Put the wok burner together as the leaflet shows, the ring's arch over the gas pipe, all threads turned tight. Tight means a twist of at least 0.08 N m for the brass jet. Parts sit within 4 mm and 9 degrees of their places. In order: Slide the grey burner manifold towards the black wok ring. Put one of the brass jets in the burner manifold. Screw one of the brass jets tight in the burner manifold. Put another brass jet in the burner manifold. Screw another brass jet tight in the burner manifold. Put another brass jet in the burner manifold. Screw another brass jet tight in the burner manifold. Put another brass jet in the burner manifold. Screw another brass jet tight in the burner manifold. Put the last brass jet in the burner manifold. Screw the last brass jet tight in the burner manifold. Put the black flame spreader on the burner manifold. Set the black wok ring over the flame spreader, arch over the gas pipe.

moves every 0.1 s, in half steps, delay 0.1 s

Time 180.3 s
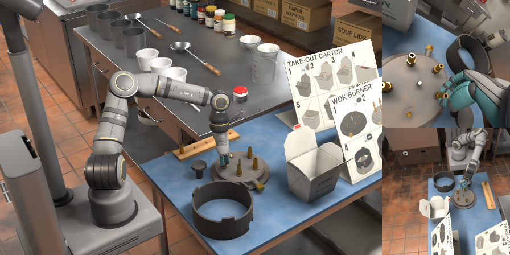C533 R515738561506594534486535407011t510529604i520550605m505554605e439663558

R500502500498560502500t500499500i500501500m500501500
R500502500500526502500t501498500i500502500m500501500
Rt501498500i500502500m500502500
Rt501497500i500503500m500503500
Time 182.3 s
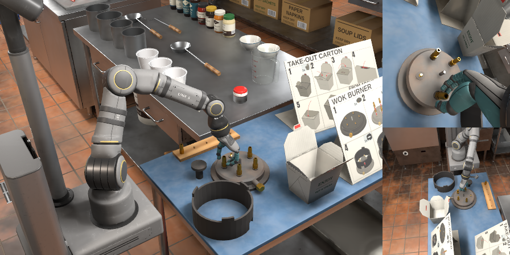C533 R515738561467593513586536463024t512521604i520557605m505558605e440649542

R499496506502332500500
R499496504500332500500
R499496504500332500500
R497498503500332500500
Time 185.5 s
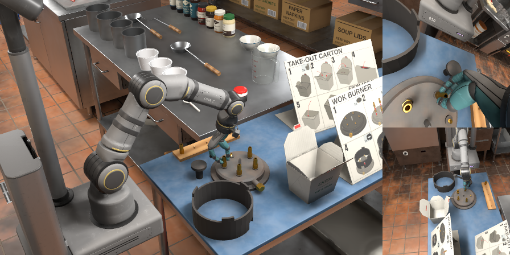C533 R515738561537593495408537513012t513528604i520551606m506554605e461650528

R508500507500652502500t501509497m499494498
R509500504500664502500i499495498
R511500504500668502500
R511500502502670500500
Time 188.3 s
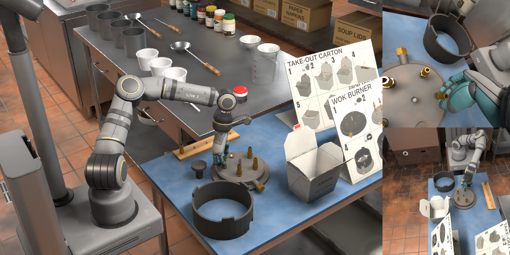C533 R515738560520594528446534423015t510526604i520552605m505556605e442668560

Rt501497500i500504500
R502500500500494500500t502498500
R503500497502458500500m501500500
R505500497502414500500
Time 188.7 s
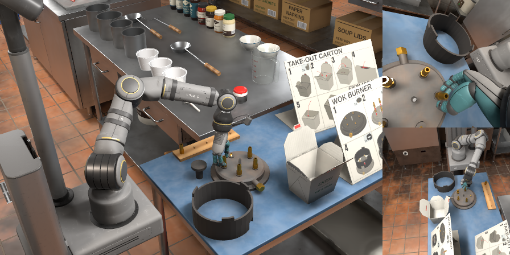C533 R515738561520594528447534423022t511522604i520556605m505557605e442667559

R505500497502374502500
R506498499500350500500m500501500e470456476
R506498499500338500500
R506498501500334500500
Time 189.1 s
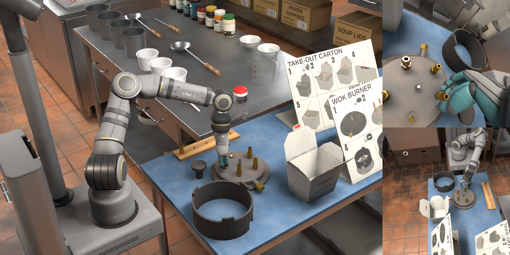C533 R515738561502594535492535407023t512522604i520557605m506557605e439663557

R507500503500332500500
R505500505500332500500
R505500505500332500500
R503498505500332500500
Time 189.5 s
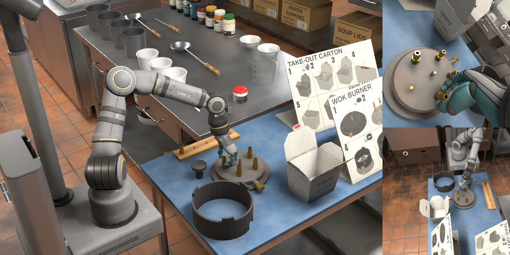C533 R515738561474593524567536435023t512522604i520557605m505558605e437654549

R503498505500332500500
R501496506502332500500e543468425
R501496506502332500500
R499496504500332500500
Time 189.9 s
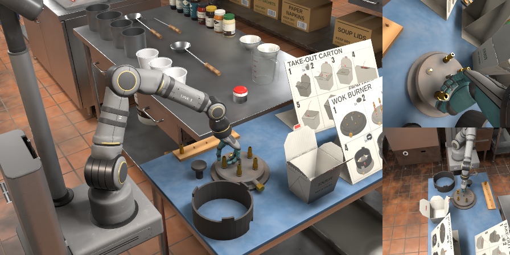C533 R515738561464593495593536510023t512522604i520557605m505558605e443646537

R499496504500332500500
R497498503500332500500
R495498503500332502500
R494500501500332502500
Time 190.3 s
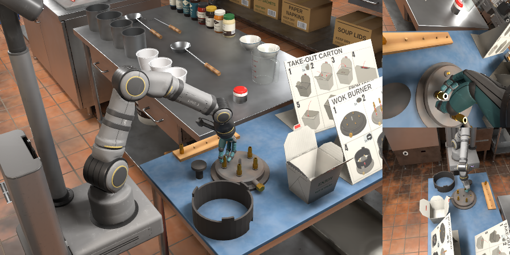C533 R515738561481593468551537577023t512522604i520557605m505558605e450645530

R494500499500332502500
R495500497500332502500e535520503
R495500495500332500500
R495498495500334500500
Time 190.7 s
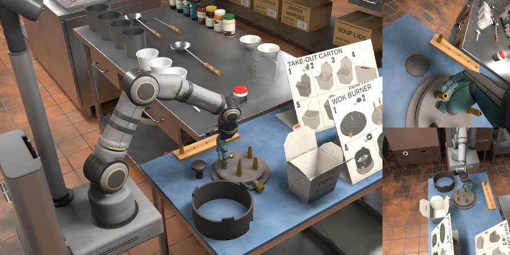C533 R515738561512593464472538588023t512522604i520557605m505558605e457647528

R497498495500338500500
R499498494500350500500t501501500i500497500m500498500
R499500494500390500500t501504500i500495500m500496500
R499500496500432500500
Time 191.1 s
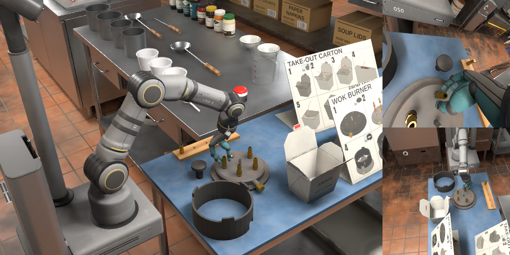C533 R515738561533593482419538545023t512522604i520557605m505558605e460650528

Ri500495500m500496500
Rt500503501i499500500m500501500
hold
Rt500503500
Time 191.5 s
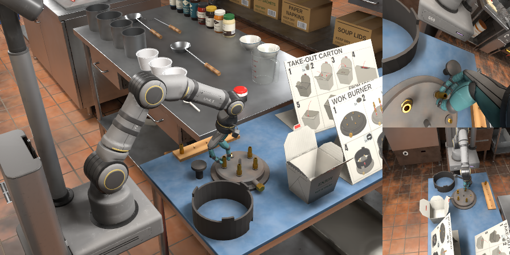C533 R515738561538593496408538511015t513525604i520553606m505554605e461650528

Rt500505500
Rt500506500i501500500
R502500500500508500500t500502499i500498499m500499500
R500498502500544502500t500504498i500497499m500498499
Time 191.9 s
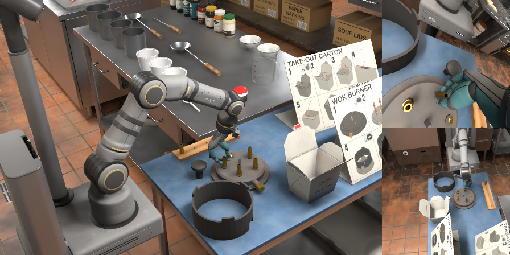C533 R515738561538593496408538510014t513529605i520554606m505556605e461650528

R503498505500586502500
R504498507500626502500t500506498i500497499m500496499
R506498507500650502500t501507498i500496499e482490502
R505498505500662502500t501507498
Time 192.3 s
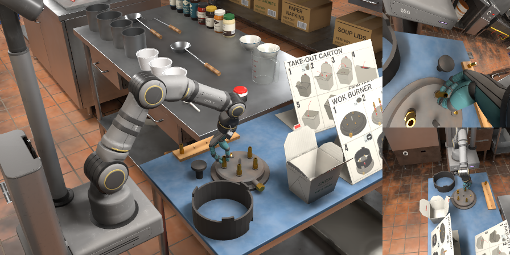C533 R515738561532593481420537548012t512529604i520553605m505554604e461650528

R507498505502666500500t502508498i499496499m500497499
R507498503502666500500t502509497i499495499m500496499
R509498502502668500500t502511497
R508498500502668500500
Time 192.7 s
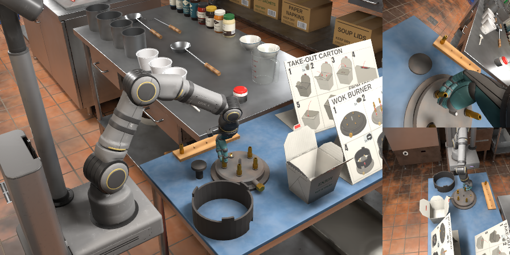C533 R515738561510593464475537589010t512530604i520552605m505553604e456647528

R508500498502668500500t503511497
R508500498502668500500e452490523
R507500496502668498500e450496535
R505500497502668498500e447504550
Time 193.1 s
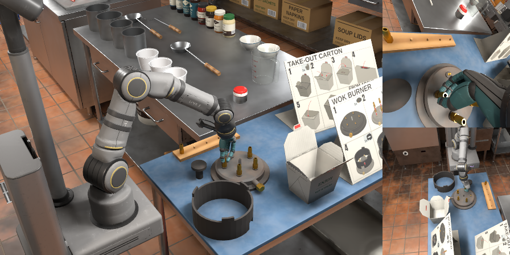C533 R515738560479593470553537576010t512530604i521551605m505552604e450645529

R505500495500668498500
R503500495500668498500
R503498495498668498500
R501498496498668498500
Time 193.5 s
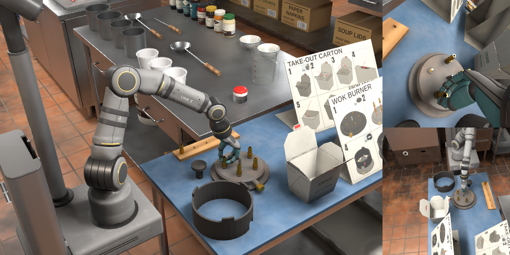C533 R515738560464593498593536507010t512529604i521551605m505552604e443646537

R501498496498668498500e465560587
R499498496498668498500
R499500496496668499500
R498500498496666499500t505511497m500497499
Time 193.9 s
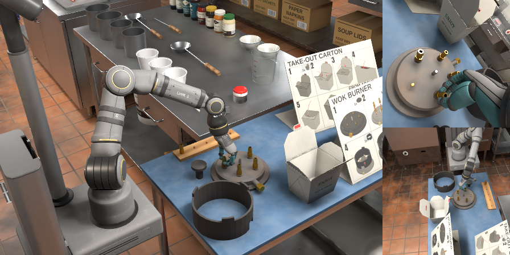C533 R515738561479593529557536426010t511530604i521551605m505553605e437653549

R498500498496666501500
R498500498498662500500
R498500498498650502500t504507498i499496499
R500500498498610502500t501502499i499498499m500499499
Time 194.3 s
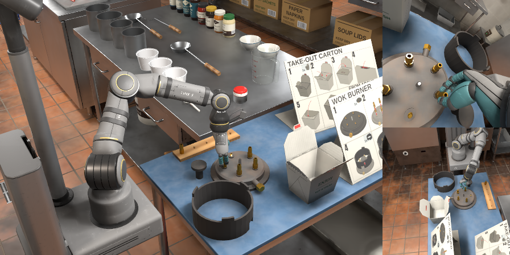C533 R515738561508594534480535408009t512531604i521552605m505553605e438663557

R500500498498568502500t499499500i500500499m500501500
R502500498t499498500i500501500
Rt500498500i500502500m500502500
Rt500497500i500503500m500503500
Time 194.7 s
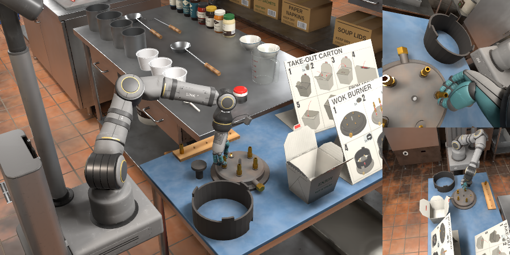C533 R515738561520594528447534423013t511529605i521553605m505554605e442667559

Rt501493500i500506500m500506500
Rt501492500i500505500
Rm500503500
R500500498500494500500t501497500m500500501
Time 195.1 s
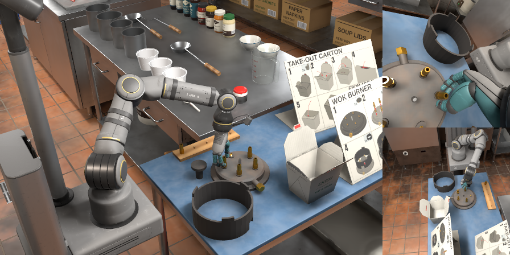C533 R515738561520594528446534423024t512522605i521558605m505560605e442667559

R502500498500462500500e488496501
R503502497502424500500i499500500
R505502497502384500500
R505504497502356500500
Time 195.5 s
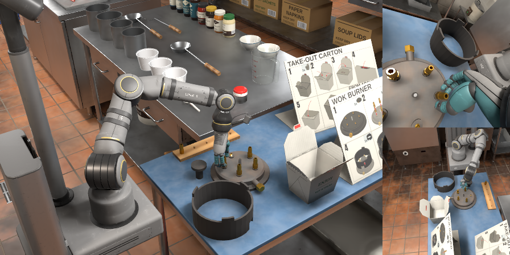C533 R515738561513594532463535414026t512520604i520559605m505559606e441666559

R506504499502342500500
R506504501500336500500
R507504503500334502500e495444448
R507504505500332502500
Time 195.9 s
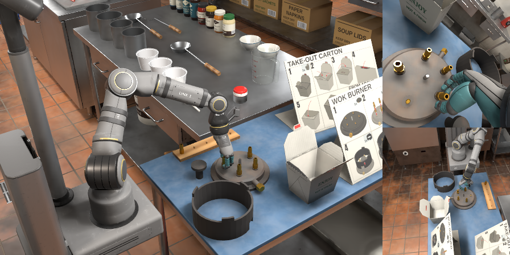C533 R515739561486593533537536414026t512520604i520559605m505559606e438659554

R505506505500332502500
R503504505502332502500
R501504506502332500500
R501502506502334500500
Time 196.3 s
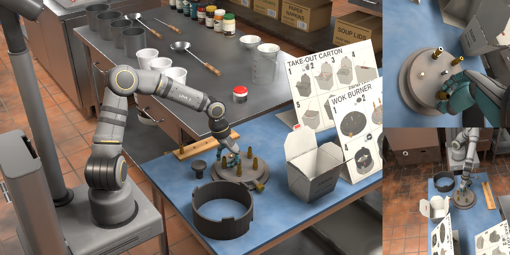C533 R515740561464593509589537475026t512520604i520559605m505559606e440650544

R499502506502344500500
R499500506500360500500t500503500i500498500m500496499
R501500504500400500500t500505500i500496500m500494499
R500500502500438500500
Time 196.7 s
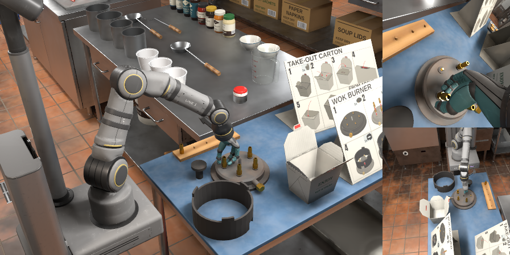C533 R515741561468593480580538547024t512521605i520558605m505558605e447646533

Rt500505500i500496500m500495500
Rt500504500i500496500m500496500
Rt500504500i500496500m500501500
Rt500499500i500496500
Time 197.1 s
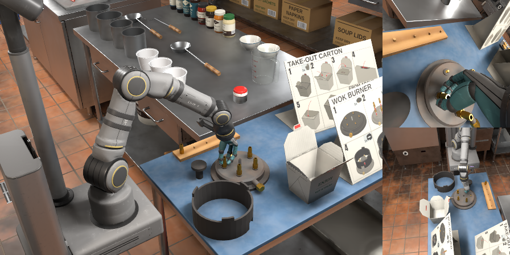C533 R515741561472593475570537561015t512526605i520554605m505553605e450646531

Ri500496500
Rt500504499i500499500m500498500
R502500498500504500500t501510498i500498499m500495499
R502498498500522500500t501509498m500496499
R503498497502542502500i499497499e485502517
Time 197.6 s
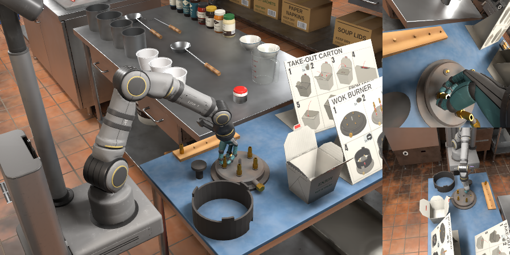C533 R515741561472593475570537561013t512527605i520551605m505553605e450645531

R503498497500560502500t501508497m500495498
R505500497500568502500t501510497i499496499m500494498
R503500495500572500500
R503500495500572500500
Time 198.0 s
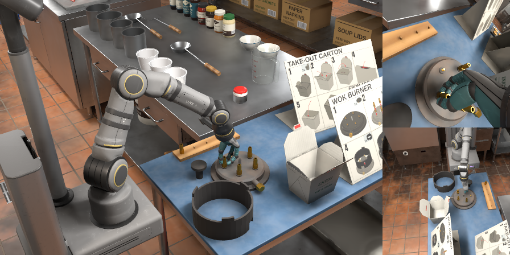C533 R515741561466593483583538542012t513528604i520551605m505554605e447646534

R503498495500572500500i499496498
R503498495500572500500
R503498495500572500500
R503498495500572500500
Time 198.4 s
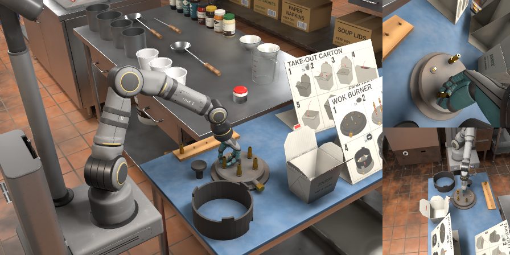C533 R515741561463593497592537508012t513528604i520551605m505553605e444647538

R501498496500572500500
R501498494500572502500
R501498494500572502500
R501500494500572502500t501512497m500492497
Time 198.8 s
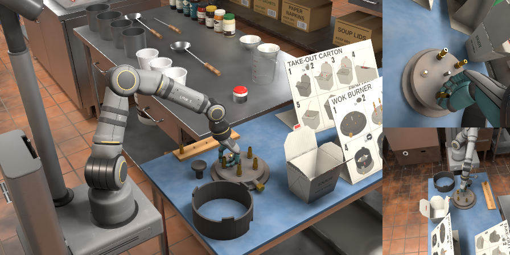C533 R515741561465593511589537473012t513528604i520551604m505554605e441649543

R498500492498572502500t501513496i499495499
R496500493498572500500t502514495m499491496
R496500493500574502500
R494500493500574502500
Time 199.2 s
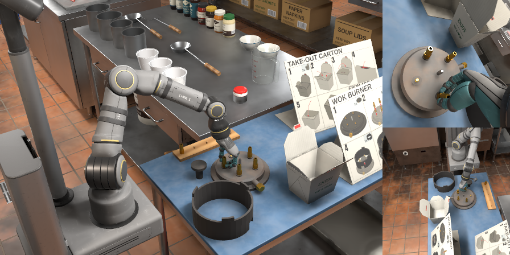C533 R515741561470593522575537446012t512528604i520550604m506554605e439653548

R494500493500574502500e493530532
R494500493500572502500
R492500493500572502500
R493500495500568502500
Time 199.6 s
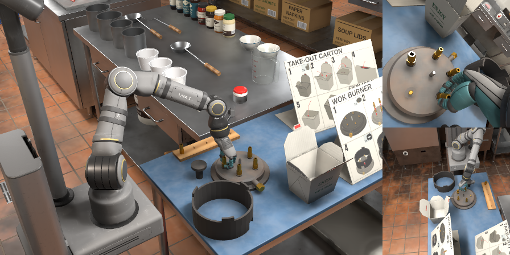C533 R515741561483593533546537419011t510528604i520549605m506555605e438657552

R493498495500552502500t506513496i499497499m499489496
hold
hold
hold
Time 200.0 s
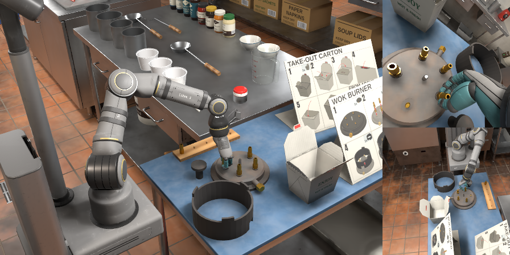C533 R515741560494593536520537409011t510528604i520550605m505553605e437660555

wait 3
Rt506514496i499494498m500493497
hold
hold
R500498498502520502500
R500498498502540502500
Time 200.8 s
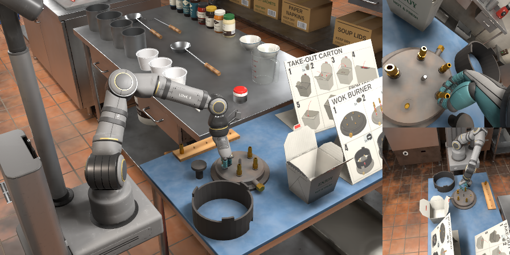C533 R515741560494593536518537409011t511528604i520551605m505553605e437660555

R498498498502556502500
R498498498502560502500
R500498498502546502500t508513496m499491496
hold
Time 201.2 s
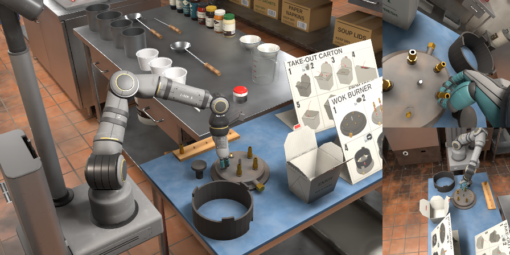C533 R515740560504593537494537407011t511528604i521550605m506553605e438662557

hold
hold
hold
hold
R498498500500522500500
